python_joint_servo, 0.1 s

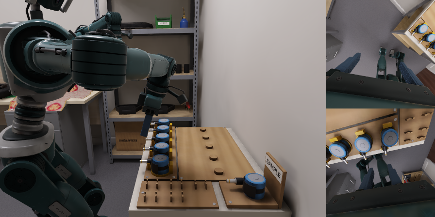R joints 88 74 -96 124 -78 88 -107, 306 -279 128, -27 13 -95, -42 -91 -1, 39. L joints 116 59 -89 125 115 -101 69, 330 217 301, 0 0 -100, 0 -100 0, 110. Torso joints 398. Base. Camera 104 -907 387, 37 89 -28, 92 -39 -2
right.servo_j([1.542, 1.292, -1.675, 2.161, -1.358, 1.541, -1.859])
right.gripper.move(0.039)
left.servo_j([2.030, 1.028, -1.553, 2.187, 2.008, -1.762, 1.205])
left.gripper.move(0.110)
torso.move(0.398)
base.move(0.000, 0.000, 0.000)

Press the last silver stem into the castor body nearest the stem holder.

right.servo_j([1.675, 1.212, -1.654, 2.145, -1.321, 1.600, -1.779])
right.gripper.move(0.079)
left.servo_j([2.032, 1.027, -1.552, 2.186, 2.011, -1.764, 1.205])
torso.move(0.397)
